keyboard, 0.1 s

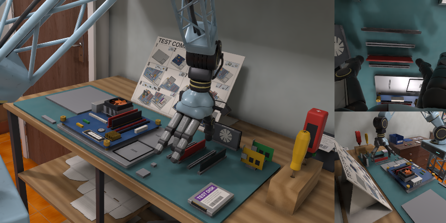R 114 465 865, 0 100 0, -65 0 -76, 144, tips 0 -85 175, 30 125 157, 0 82 178, -30 125 157. Base. Camera 514, 3 39 92, 100 -8 0

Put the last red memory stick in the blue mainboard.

> x5 thumb 0 4 0 middle 0 -2 0
